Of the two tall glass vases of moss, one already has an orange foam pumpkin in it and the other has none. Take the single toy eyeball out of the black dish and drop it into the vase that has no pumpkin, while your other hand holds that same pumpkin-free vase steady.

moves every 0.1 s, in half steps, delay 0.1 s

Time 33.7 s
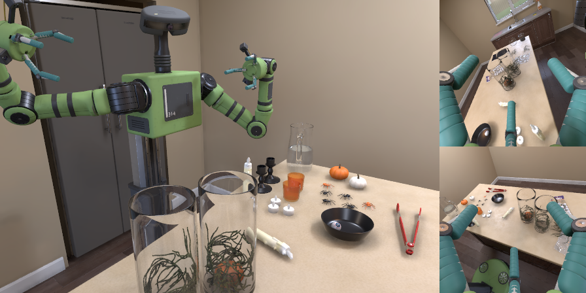C518 R405504435594529481492464407102e343543488 L517522528445507417417498555102e541586589

hold
R500504500 L500504500
R500516500e500516500 L500516500e500516500
R500534500e500534500 L500534500e500534500
R500554500e500552502 L500554500e498554502
R500568500e499564504 L500568500e493566503
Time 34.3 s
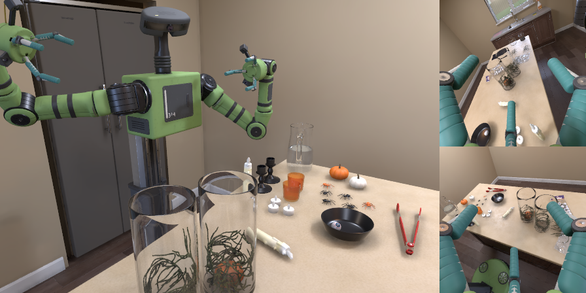C518 R405506435594529481492464407102e343545488 L517524528445507417417498555102e541588589

R500568500e499564504 L500568500e495566503
R500566500e500566502 L500568500e496566501
R500562500e500562500 L500562500e500562500
R500560500e500560498 L500560500e500560500
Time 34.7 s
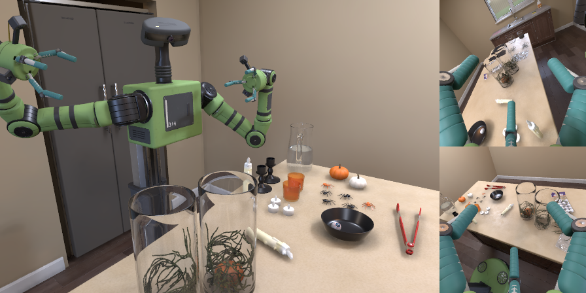C518 R405515435594529481492464407102e343555488 L517533528445507417417498555102e540599590

R500558500e500558500 L500558500e500558500
R500554500e500554498 L500552500e502552498
R500542500e501546494 L500542500e509542496
hold
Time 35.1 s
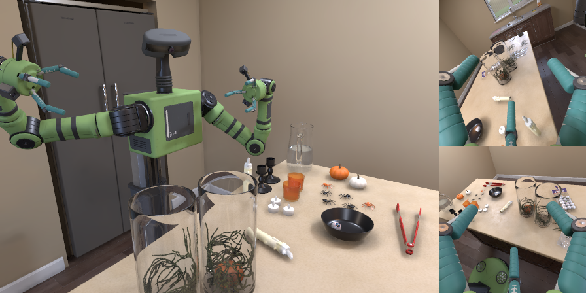C518 R405526435594529481492464407102e343565488 L517544528445507417417498555102e540608590

hold
hold
R500502500
hold
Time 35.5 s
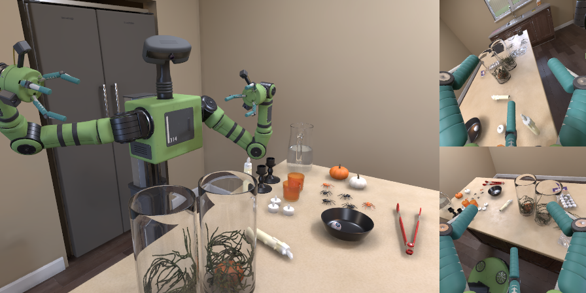C518 R405529435594529481492464407102e343568487 L517547528445507417417498555102e541611589

hold
R500502498500502500495 L500502498500500500495
R508504489506506501500 L508506491504496499500
R517508479512512501490 L513510484509492496491
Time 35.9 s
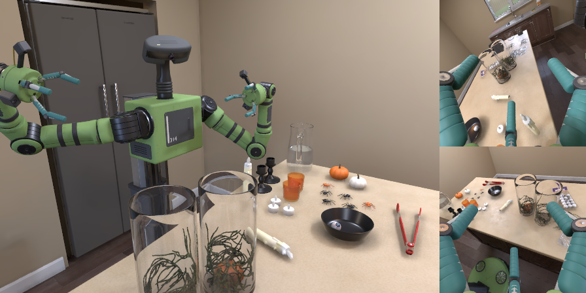C518 R405529435594529481492464407102e343568487 L517547528445507417417498555102e541611589

R526512465522522501500 L524518474516486493500
R534516454528528502494 L532524466520480492495
R540518447534534503500 L537528459524476491500
R542518445534536503494 L542532454527474489494
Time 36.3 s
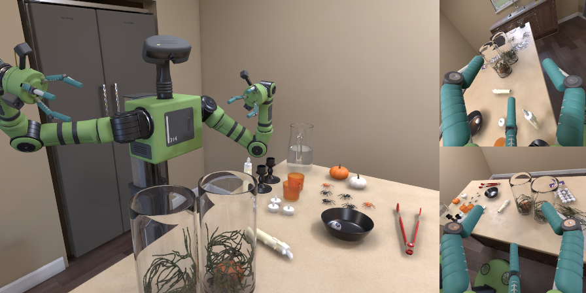C518 R409530431592532475484473405087e343565488 L520549524450514414413497550089e543609591

R540516445535536501500 L545534450529474490500
R540516445535536501495 L550540445529472488493
R540514445536536502500 L553542444529472488500
R540514445536538502494 L555546440527472487493e517468485
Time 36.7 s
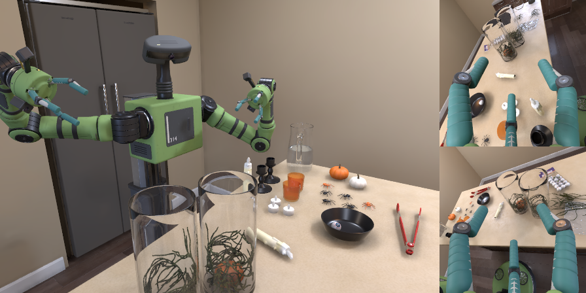C518 R414533423586538466468488406078e343557489 L526554518461527412408495539080e547603592

R540512447536538502500 L557550441527472489500e513472478
R540510447535538501495 L562554437529472490493
R539508449535536501500 L565556436529472490500
R537508449535536501494 L567558434529474488492
